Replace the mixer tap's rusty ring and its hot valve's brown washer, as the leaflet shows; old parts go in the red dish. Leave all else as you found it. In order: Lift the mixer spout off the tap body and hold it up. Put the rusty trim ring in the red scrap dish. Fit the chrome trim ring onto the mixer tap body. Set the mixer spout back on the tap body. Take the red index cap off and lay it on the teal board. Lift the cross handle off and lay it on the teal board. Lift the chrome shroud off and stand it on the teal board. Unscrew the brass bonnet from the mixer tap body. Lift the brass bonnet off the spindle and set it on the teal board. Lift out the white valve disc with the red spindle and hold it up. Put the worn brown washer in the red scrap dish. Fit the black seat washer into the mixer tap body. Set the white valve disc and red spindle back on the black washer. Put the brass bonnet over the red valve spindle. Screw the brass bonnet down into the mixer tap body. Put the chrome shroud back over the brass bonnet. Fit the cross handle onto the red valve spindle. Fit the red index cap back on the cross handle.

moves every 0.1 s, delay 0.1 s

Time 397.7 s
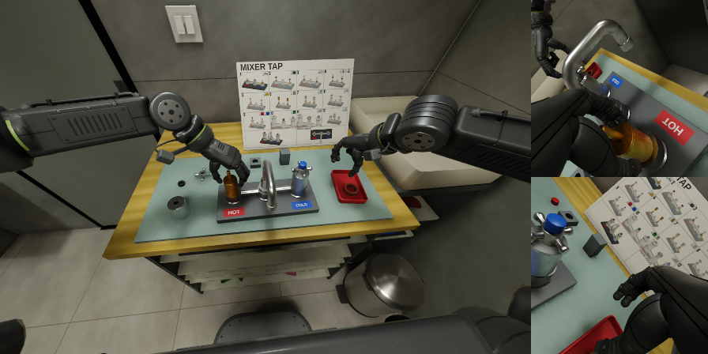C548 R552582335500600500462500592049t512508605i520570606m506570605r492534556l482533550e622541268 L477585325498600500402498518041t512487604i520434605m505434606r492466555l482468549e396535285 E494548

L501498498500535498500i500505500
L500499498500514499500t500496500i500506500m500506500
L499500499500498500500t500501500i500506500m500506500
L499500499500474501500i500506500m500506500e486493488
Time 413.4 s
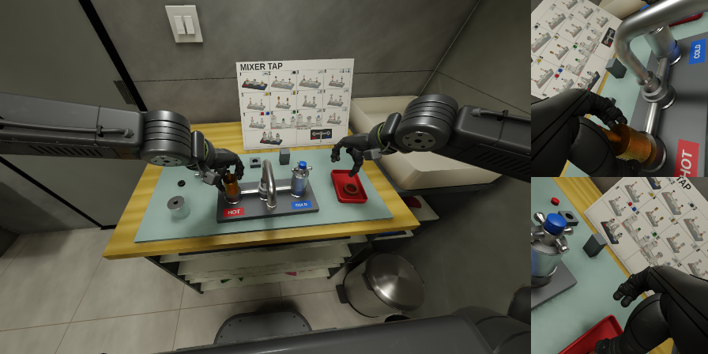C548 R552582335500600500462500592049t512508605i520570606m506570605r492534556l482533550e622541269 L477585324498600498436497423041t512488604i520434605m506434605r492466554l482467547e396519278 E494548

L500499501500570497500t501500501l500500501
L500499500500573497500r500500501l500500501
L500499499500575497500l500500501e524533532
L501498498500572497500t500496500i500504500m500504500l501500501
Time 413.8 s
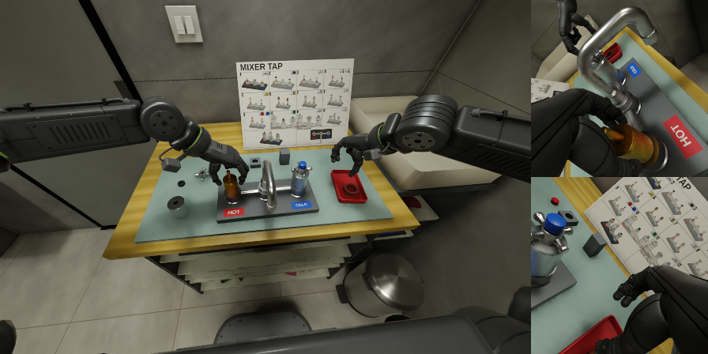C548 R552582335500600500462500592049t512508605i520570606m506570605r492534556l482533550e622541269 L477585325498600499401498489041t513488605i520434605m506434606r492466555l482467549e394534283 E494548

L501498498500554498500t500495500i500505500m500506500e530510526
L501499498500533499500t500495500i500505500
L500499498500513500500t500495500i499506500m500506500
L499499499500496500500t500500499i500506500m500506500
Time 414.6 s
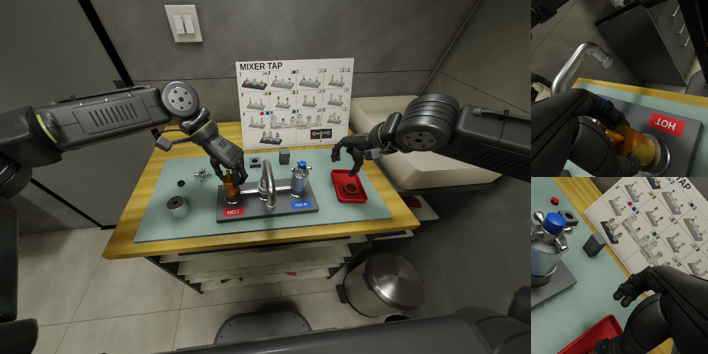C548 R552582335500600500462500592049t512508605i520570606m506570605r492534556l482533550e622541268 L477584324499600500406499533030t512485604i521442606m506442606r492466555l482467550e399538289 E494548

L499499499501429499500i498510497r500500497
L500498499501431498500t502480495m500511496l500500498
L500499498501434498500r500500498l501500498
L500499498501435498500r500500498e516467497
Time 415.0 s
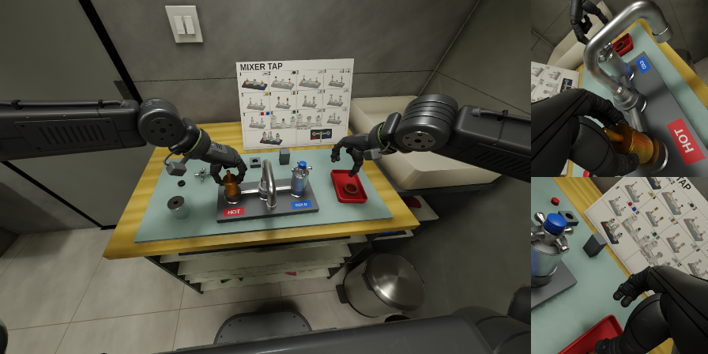C548 R552582335500600500462500592049t512508605i520570606m506570605r492534556l482533550e622541269 L477585325498600499410498457028t513482604i520441605m505441605r492466553l482467547e394525279 E494548

L500498499501434499500t503480495r500500498l500500498
L500498499502430499500
L500498499502438499500m499512496r500500498l500500498
L500498499503455500500e532486516
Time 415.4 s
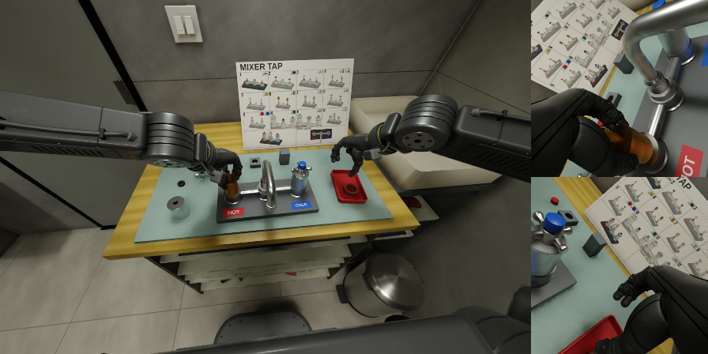C548 R552582335500600500462500592049t512508605i520570606m506570605r492534556l482533550e622541269 L477585324499600498462498408028t512481604i520441605m506440605r492467551l482467545e400516280 E494548

L500498499502475500500
L500496499r500499498l500499499
L500496499500496500500
hold
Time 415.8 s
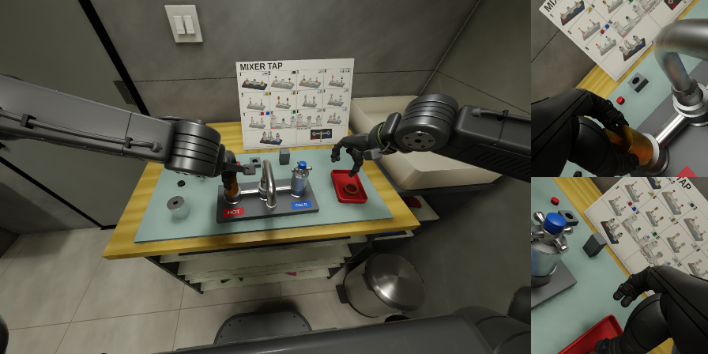C548 R552582335500600500462500592049t512508605i520570606m506570605r492534556l482533550e622541268 L477584325500600500500500400028t512482604i520442605m505441605r492466549l482467544e408512284 E494548

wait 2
L500498498t503484496i499507498m500508497r500499500l500499500
L500499498t501495499i500502499m500503499l500499500
L500500498500503500500t500501500i500499500m500499500r500501500l500501500
L500499499500509500500t500502500i500499500m500499500r500501500l500501500
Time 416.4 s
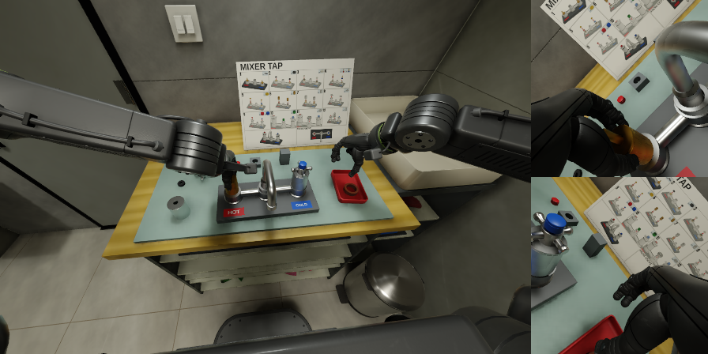C548 R552582335500600500462500592049t512508605i520570606m506570605r492534556l482533550e622541268 L477584324500600500501500400029t512483604i520441605m505440606r492465548l482465543e408512284 E494548

L500500499500528500500t500502500i500498500m500498500e478509490
L499500499500548500500t500502500i500498500m500498500
L498500498500562500500t500504500i500495500m500495500r500500501l500500501
L497500498500567499500t501503500r500501502l501501502
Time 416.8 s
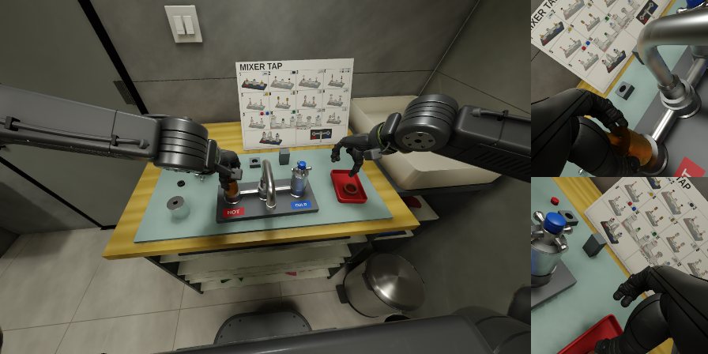C548 R552582335500600500462500592049t512508605i520570606m506570605r492534556l482533550e621541269 L477584324499600499469499405034t512485604i520439605m505438606r492466548l482466543e403514282 E494548

L498499500501568498500r499499504l501501504e473535494
L500498501501568498500i500498500r500500504l500501503
L500498501501570498500r500501503
L500499500500572498500r500501503l500500501
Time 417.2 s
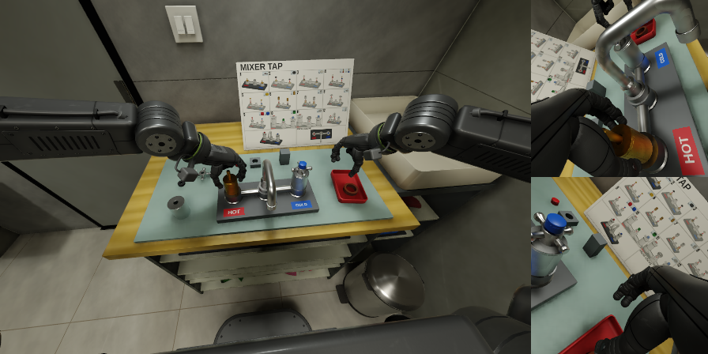C548 R552582335500600500462500592049t512508605i520570606m506570605r492534556l482533550e622541269 L477585324498600499412498452041t513488604i520435605m505434606r492466552l482467547e394524279 E494548

L500499499499574497500l500500501
L501499499499575497500t500499500m500501499r500499502l501500503e531528535
L501499498500563497500t500495500i500505500m500506499
L501499498500544498500m500505500l500500502
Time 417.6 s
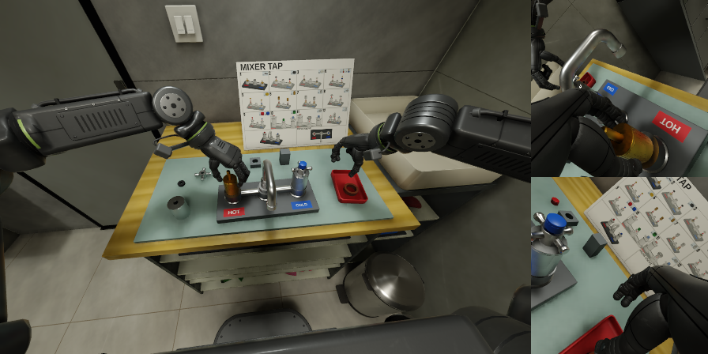C548 R552582335500600500462500592049t512508605i520570606m506570605r492534556l482533550e622541268 L477584325499600500405499530040t513487604i520434605m505435605r492467555l482467549e397537287 E494548

L500499498500522499500t500495500m500504500
L499499498500505500500t500496500i500504500m500504500
L499499499500484500500t500501500i500504500m500505500
L500500499500460501500i500504500e478487480
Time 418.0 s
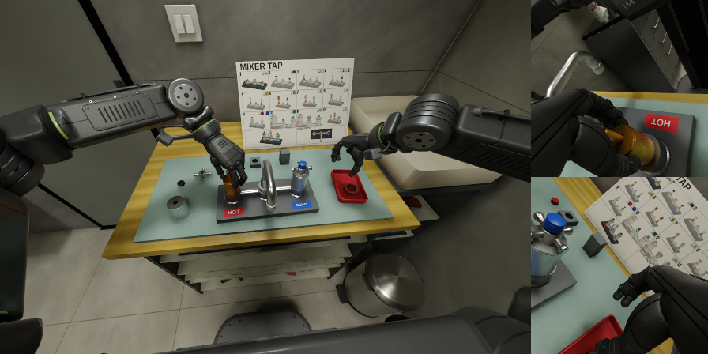C548 R552582335500600500462500592049t512508605i520570606m506570605r492534556l482533550e622541268 L477584324500600500415500553031t513484605i520440605m505440605r492466555l482467550e403539292 E494548

L499500499500441501500t500495499i500501500m500501499
L499500499501430500500t501486498i499504499m500505498r500500499l500500498
L498499499501428499500t502479495i498507498m500508497r500500497l501500498e482460468
L499498499501430498500t502479495i498510498m500510497
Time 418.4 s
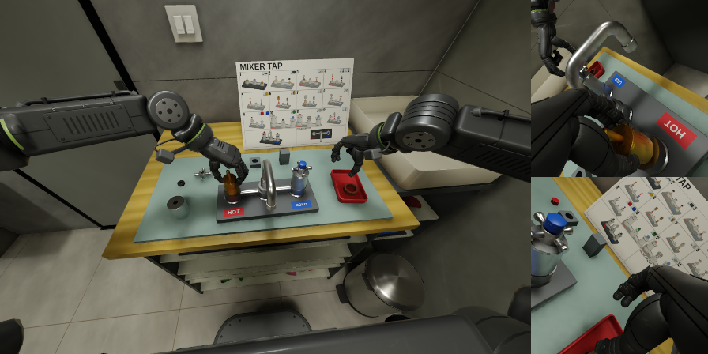C548 R552582335500600500462500592049t512508605i520570606m506570605r492534556l482533550e622541269 L477585325498600500400498494029t512482604i520441605m505441605r492466555l482467549e395534285 E494548

L500498498501433498500i498511497m499512496l501499498
L500498498501435499500i498512497r500500498e513463492
L500498498501435499500r500500498l500500498
L500498499501432499500r500500498l500500498
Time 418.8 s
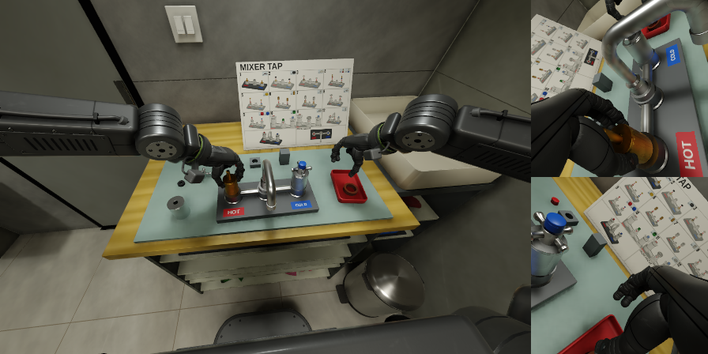C548 R552582335500600500462500592049t512508605i520570606m506570605r492534556l482533550e621541269 L477585324498600499431498428027t512481604i520441605m504441605r492466552l483467547e395519278 E494548

L500498499502432499500
L500498499502446499500r500500498l500500498e536483518
L500498499502465500500
L500497499501482500500
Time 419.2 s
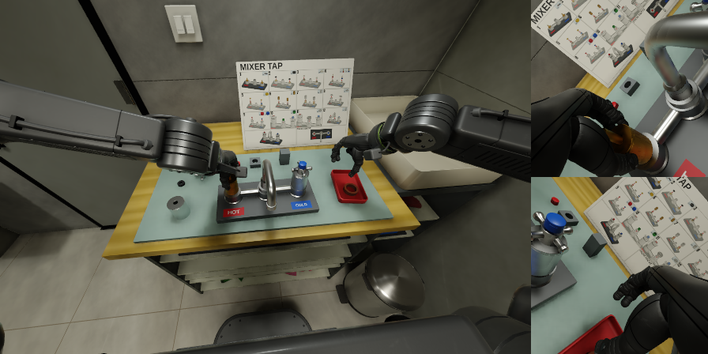C548 R552582335500600500462500592049t512508605i520570606m506570605r492534556l482533550e622541268 L477584324500600499491499400027t511481604i520441605m504441605r492466550l482467545e405513282 E494548

L499496499r499499498l500499499
hold
L499496499
hold
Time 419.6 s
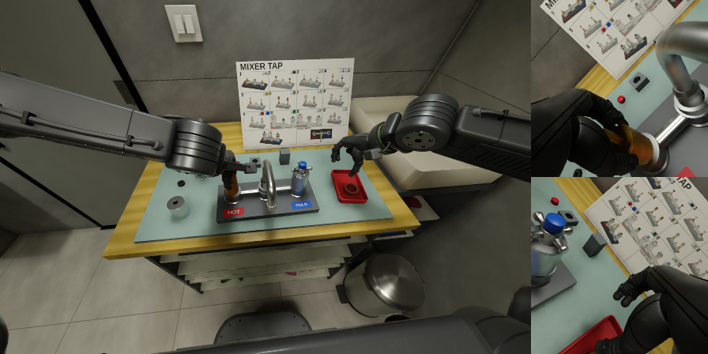C548 R552582335500600500462500592049t512508605i520570606m506570605r492534556l482533550e622541268 L477584324500600499501499400027t512481604i520441605m504441605r491466548l482466544e409511283 E494548

hold
L500498499t501490498i499505499m500505498r500499500
L500499498t500499500i500499500m500500499r501500500
L500499498501503500500t500501500m500499500r500501500
L500499498501509500500t500501500i500498500m500499500r500501500
L499500499500528500500t500502500i500498500m500498500
L499500499499548500500t500503500i500497500m500498500e466516483
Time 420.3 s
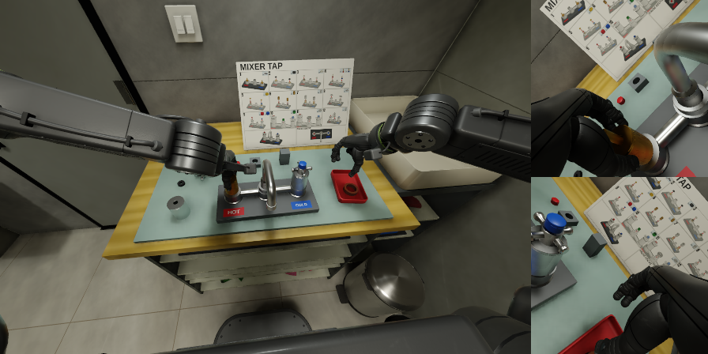C548 R552582335500600500462500592049t512508605i520570606m506570605r492534556l482533550e622541268 L477584324500600500498500400031t511483605i520440605m504439605r492466548l482466544e408512283 E494548

L498500499499563500500t501505500i500496500m501495500r500500502l500501502
L498500499500568499500t501503500r500499504l500501504
L499499500501568498500i500497500r500500504e472536495
L500499501501568497500
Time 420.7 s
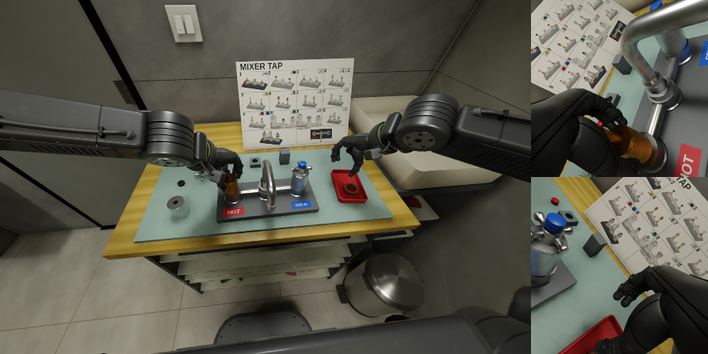C548 R552582335500600500462500592049t512508605i520570606m506570605r492534556l482533550e622541269 L477584324498600498443497418039t512487605i520436605m505435606r492466550l482467545e398517278 E494548

L500499501501569497500i500499500r500500502l500500501
L500499500500572498500r500500502l500500501
L500499499500574498500l500500501e517540530
L500499498500575498500t500499500m500501500r500500503l501500502e530527534
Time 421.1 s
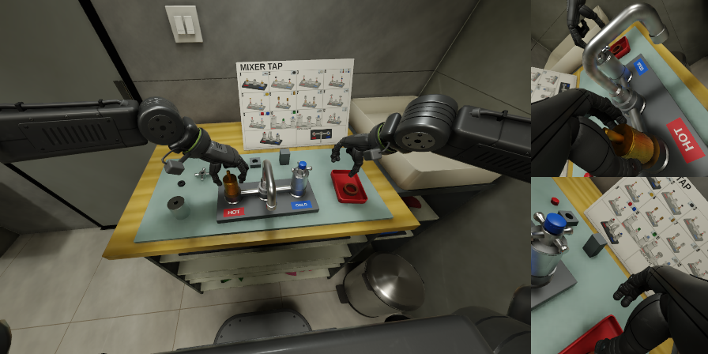C548 R552582335500600500462500592049t512508605i520570606m506570605r492534556l482533550e622541269 L477585325498600499402498479041t512488605i520434605m505434606r492466553l482467548e393532282 E494548

L501498498499563497500t500495500i500505500m500505500
L501498498499544498500
L501499498499522499500t500495500i500505500m500506500
L499500498500505500500t500495500i500505500m500506500
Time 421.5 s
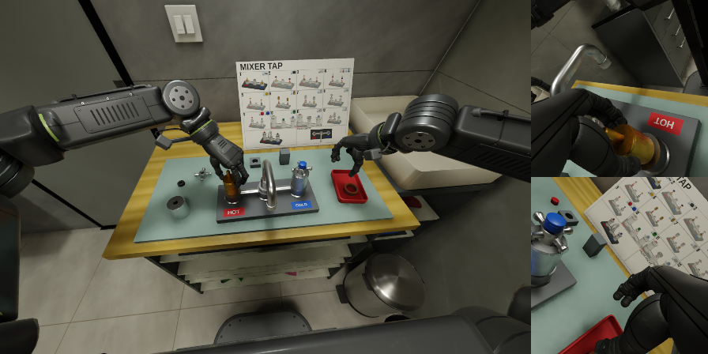C548 R552582335500600500462500592049t512508605i520570606m506570605r492534556l482533550e622541268 L477584324500600500413500549034t512484605i520438605m505437606r492466556l482467550e402539291 E494548

L499500499501484500500t500500499i500505500m500506500e491494492
L499500499501460501500i500505500m500501500
L499500499500441501500t501493498i499502499m500503498r500500499
L499500499500430500500t502484497i499505498m500506497r500500497l500500498e471472466
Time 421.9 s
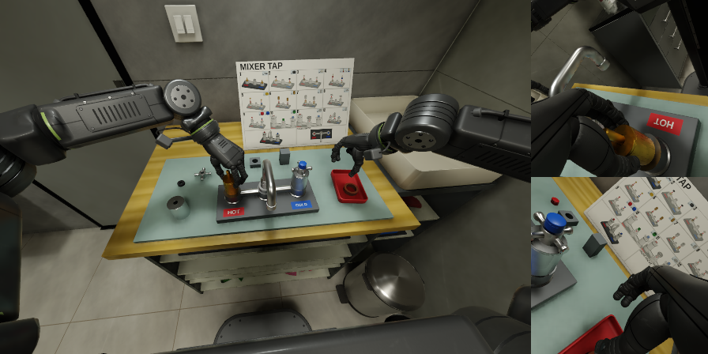C548 R552582335500600500462500592049t512508605i520570606m506570605r492534556l482533550e622541268 L477584324499600500409499541031t512484604i520441606m505441606r492466556l482467550e400538290 E494548

L499499499501428499500t503477494i498509497m500510496
L499498499501430498500t503478495i499510498
L500498498501433498500r500500498l501500498
L500499497501435498500t503480495i499511498m500511497r500500498e514461491
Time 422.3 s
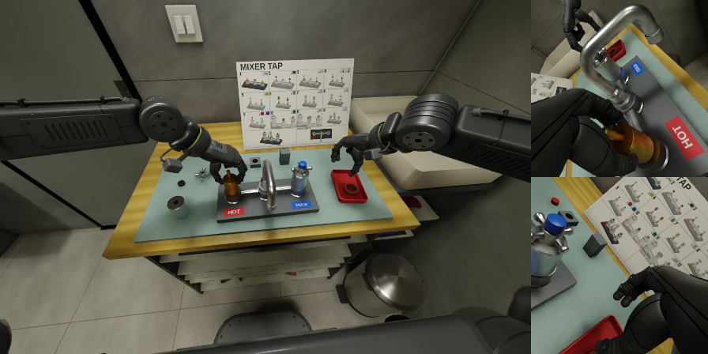C548 R552582335500600500462500592049t512508605i520570606m506570605r492534556l482533550e622541269 L477584325498600499406498465028t512481604i520440605m505441605r492466553l482467548e394527280 E494548

L501499498501435499500i498511497r500500498l500500498
L501499499501432499500
L501499499502432499500t505481495m499512496r500500498l500500498
L500498499503446499500
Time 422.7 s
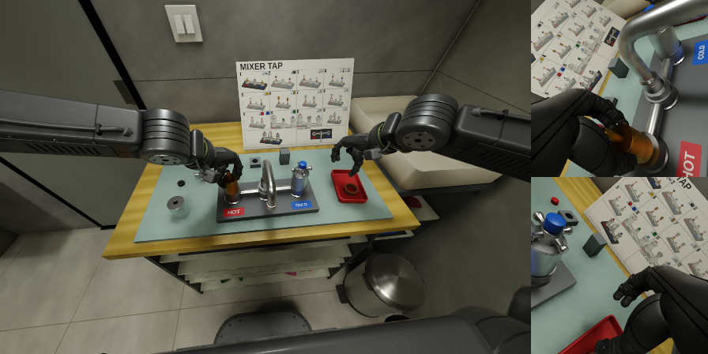C548 R552582335500600500462500592049t512508605i520570606m506570605r492534556l482533550e622541269 L477584324499600498453498412027t511481604i520441605m505441606r492466551l482467546e399516279 E494548

L500498499502465500500
L500497499t505480495m500511496r500499498l500499499
L500496499
hold
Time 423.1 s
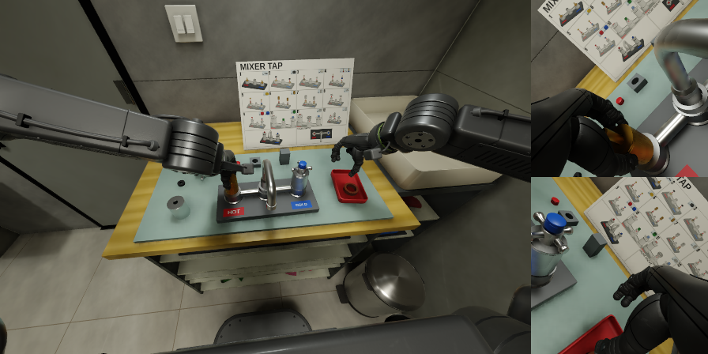C548 R552582335500600500462500592049t512508605i520570606m506570605r492534556l482533550e622541269 L477584325500600500499500400027t512481604i520441605m504442605r492466549l482467544e407512283 E494548

hold
Lr499499499l500499499
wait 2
L501498499t502489498i499505499m500505498
L501500499t500501500i500501500m500501500r501501501l500501501
L501500499501502500500i500499500m500499500
L500500498501509500500t500501500i500498500m500498500
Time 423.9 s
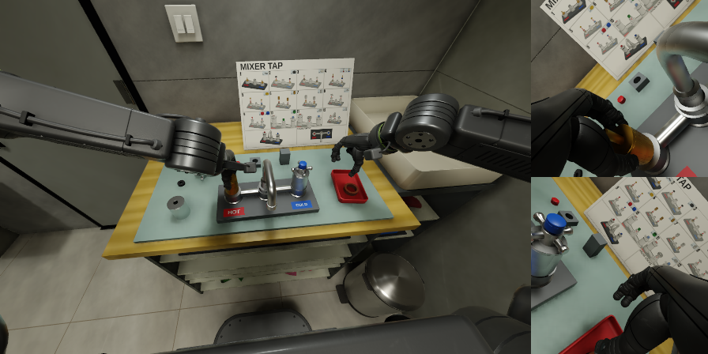C548 R552582335500600500462500592049t512508605i520570606m506570605r492534556l482533550e622541268 L477584324500600499501499400029t511482605i520440605m504441606r491465547l482465543e408512283 E494548

L500500498500528500500t501501500i500498500m500498500e479508490
L499500498499548500500t501502500i500497500m500497500
L499500499499562500500t501504500i500495500m500494499r500500502l500500501
L498500499500567499500i500496500m501494499r499500503
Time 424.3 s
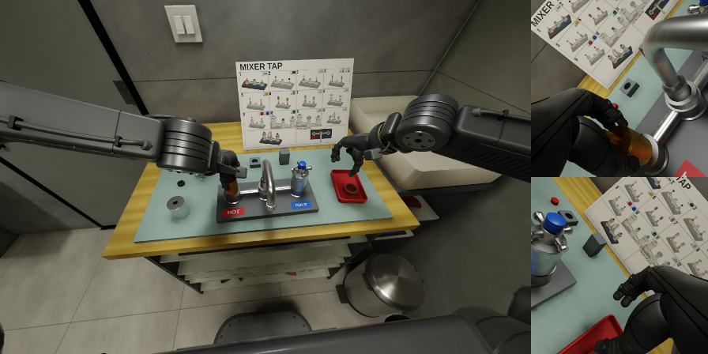C548 R552582335500600500462500592049t512508605i520570606m506570605r492534556l482533550e621541269 L477584324499600499477499403034t512484605i520438605m504438606r492465548l482466544e403514281 E494548

L499499500501568498500m501497500r499501503l501501504
L499498501501568498500l500500503e479546504
L500498501501569498500r500500502l500500503
L499499500500572498500r500500502l500500502
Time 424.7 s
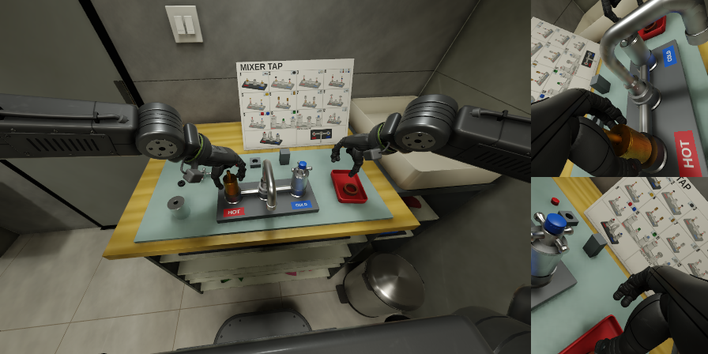C548 R552582335500600500462500592049t512508605i520570606m506570605r492534556l482533550e622541269 L477584324498600499417498444041t512488605i520434605m505433605r491466551l482467547e394523279 E494548

L500499499500574497500e517540530
L500499499499575497500t501499500m500501500r500500503l501501502e531527535
L501498498499563497500t501495500i500505500m500506500
L501498498500544498500
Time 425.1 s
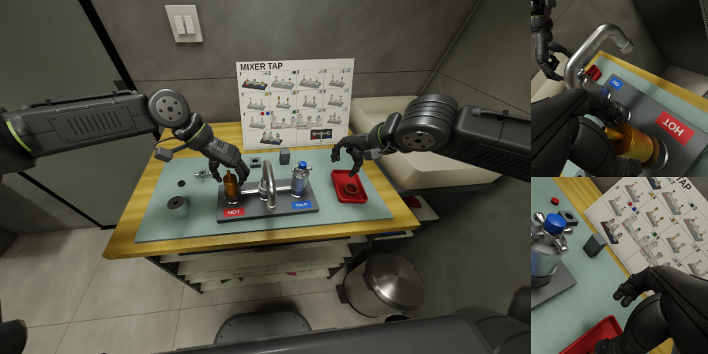C548 R552582335500600500462500592049t512508605i520570606m506570605r492534556l482533550e622541268 L477584325498600500402498520041t512488605i520434605m505434606r491466554l482467549e397537287 E494548

L501499498500522499500t500495500i500505500m500506500
L500500498500506500500t500496500i500505500m500506500
L499500499500484500500t500501500i500505500m500506500e491494492
L499500499500460501500t500499500i500501500m500501500
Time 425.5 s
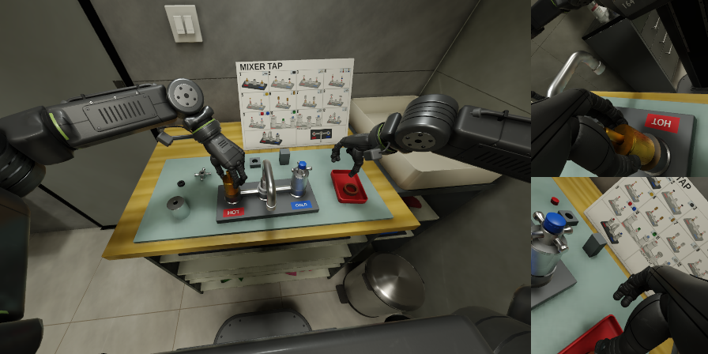C548 R552582335500600500462500592049t512508605i520570606m506570605r492534556l482533550e622541268 L477584324500600500416500554031t513484605i520440605m505441606r492466555l482467550e403540292 E494548

L499500499501441501500t500490498i500503499m500504498r500500499l500500499
L498500499501430500500t502481496i499506499m500507497r500500497l500500498e472470466
L499499499501428499500t503477494i499509498m499511496
L499498498501430498500i499510498m499511496l501500498
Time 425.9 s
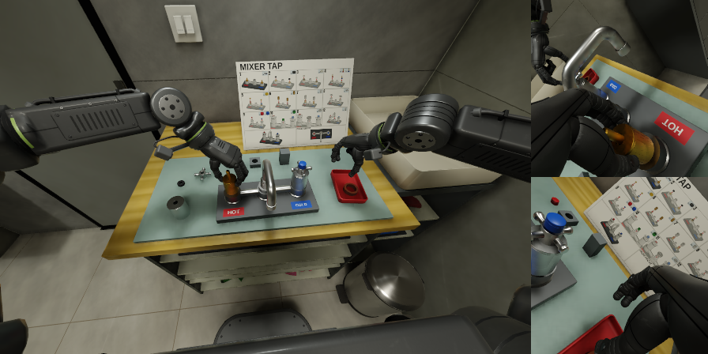C548 R552582335500600500462500592049t512508605i520570606m506570605r492534556l482533550e622541268 L477584325498600500400498505029t512482604i520441605m505441606r492466554l482467549e395534285 E494548

L500499498501433498500i498512497m499513495r500500498l501500498
L500499497501435498500r500500498e514462491
L501499498501435499500r500500498l500500498
L500499498501432499500t504479494m500512496r500500498l500500498
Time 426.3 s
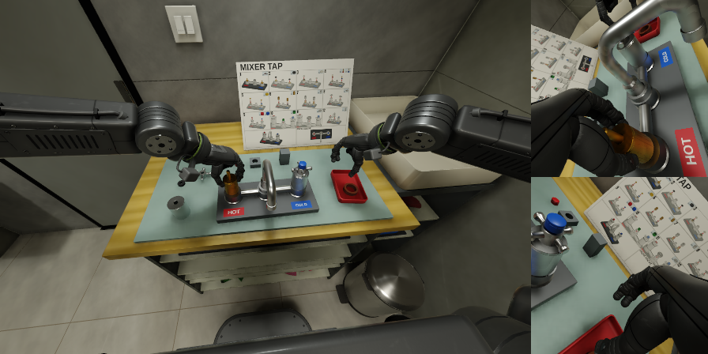C548 R552582335500600500462500592049t512508605i520570606m506570605r492534556l482533550e622541269 L477585325498600499424498435027t512481604i520441605m504442605r492466552l483467547e395520278 E494548

L500498499502431499500
L500498499503446499500r500500498l500499498
L501498499503465500500
L501497499502483500500
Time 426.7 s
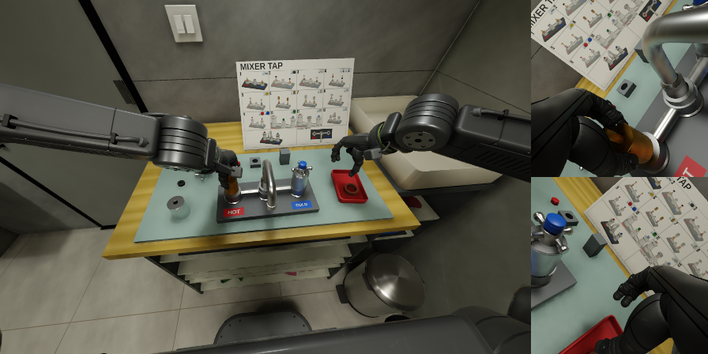C548 R552582335500600500462500592049t512508605i520570606m506570605r492534556l482533550e622541268 L477584324500600498486498401027t512481604i519441605m504442605r492466550l482467545e405513282 E494548

L501496499r500499499l500499499
hold
hold
hold
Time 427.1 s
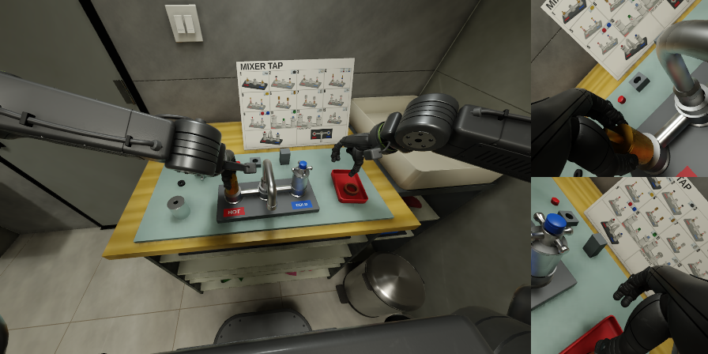C548 R552582335500600500462500592049t512508605i520570606m506570605r492534556l482533550e622541268 L477584324500600500501500400027t512482604i519441605m504442606r492466548l482466543e408512283 E494548

L501498499500500500500t503489498i500506499m500506498
L501499499t501500500i500501500m500501500
L501499499500503500500t500501500i500499500m500499500
L500500499500509500500t500501500i500498500m500498500e494501497
L500500498500528500500t500501500i500498500m500498500
L500500498500548500500t501502500i500497500m500497500
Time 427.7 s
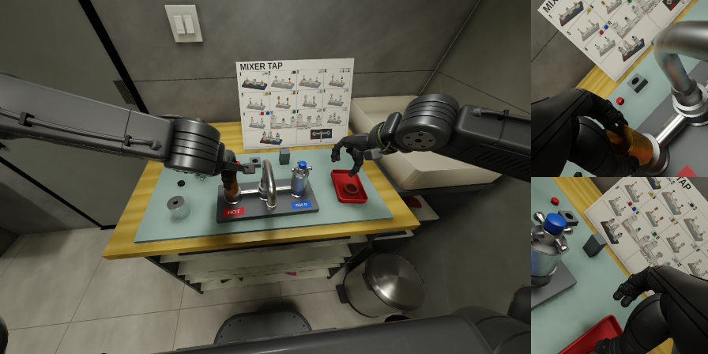C548 R552582335500600500462500592049t512508605i520570606m506570605r492534556l482533550e622541268 L477584325500600499496499400032t511484605i520439606m504440606r492466548l482465543e408512283 E494548

L499500498500562500500t501505500i500495500m500493499r500500502l500500501e463520481
L498500499500568499500t501504500m501493499r500499504l500501504
L499498500501568498500t501502500m501497499r500501505e472535494
L500497501501568497500r500501503l500501502
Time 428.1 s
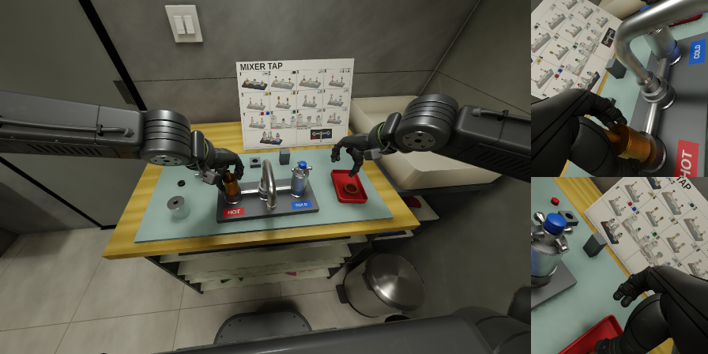C548 R552582335500600500462500592049t512508605i520570606m506570605r492534556l482533550e622541269 L477585324498600498436497424042t512488605i520434606m505433605r492465551l482466546e398517279 E494548

L499498502501569497500r500500502l500500501
L499499501500572498500r500500502l500500501
L500499499500574498500e517541530
L501499498500575497500t500499500i500501500r500500502l501501503e531527535
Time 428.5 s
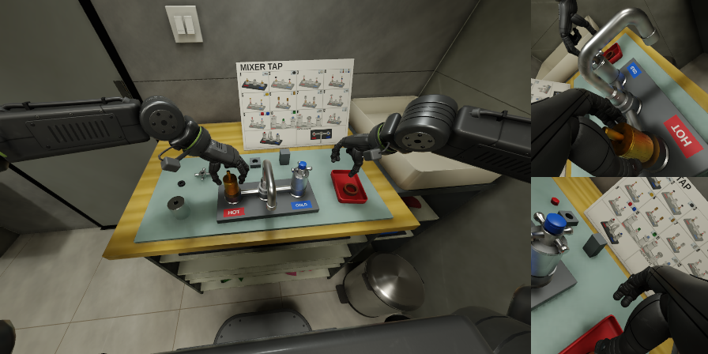C548 R552582335500600500462500592049t512508605i520570606m506570605r492534556l482533550e622541269 L477585325498600499401498489041t513488605i520434606m505433605r492466554l482467548e393532282 E494548

L501498498500563497500t500495500i500506500m500505500
L501498498500544498500
L500499498500522499500t500495500i500506500m500505500
L500500498500505500500t500495500i500506500m500505500
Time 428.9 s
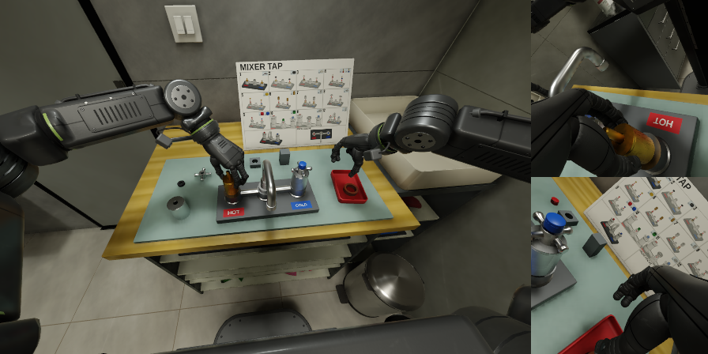C548 R552582335500600500462500592049t512508605i520570606m506570605r492534556l482533550e622541268 L477584324500600500414500552033t513484605i520439606m505438605r492466555l482467550e401539291 E494548

L499500499500484501500t500501500i500506500m500505500
L499500499500460501500i500501499m500505500e478489480
L499500499500441501500t500498499i500503499m501500500
L498500499500430500500t501488498i499506498m500503499r500500499l500500499e472469466
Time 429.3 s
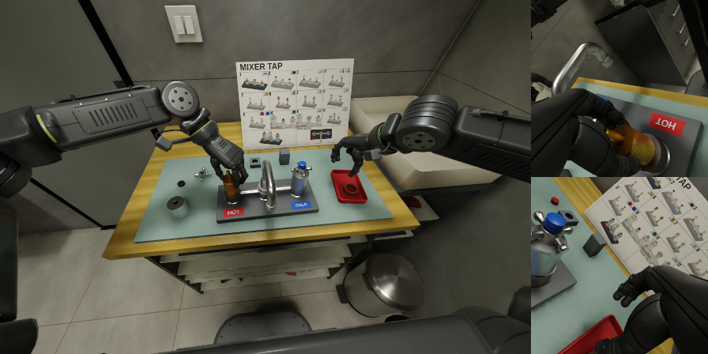C548 R552582335500600500462500592049t512508605i520570606m506570605r492534556l482533550e622541268 L477584324499600500406499533031t512485605i520441606m505442605r492466555l482467550e400538290 E494548

L498499499501428499500t502480496i499510498m500507498r500500497l500500498
L499498499501430498500t503476494i498513497m499511496
L500498498501433498500t503478494l501500498
L500499497501435498500i498514496r500500498l501500498e514462491
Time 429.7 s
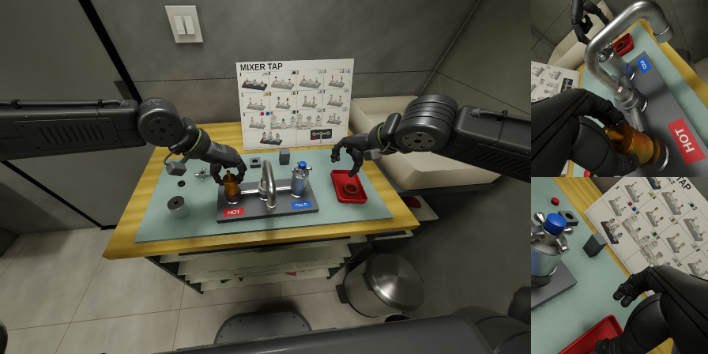C548 R552582335500600500462500592049t512508605i520570606m506570605r492534556l482533550e622541269 L477585325498600499410498457028t512482604i520441606m505441605r492466553l482467548e393527280 E494548

L500499498501435499500r500500498
L500499499502432499500r500500498l500500498
L500498499502432499500
L500498499503446500500r500500498l500500498
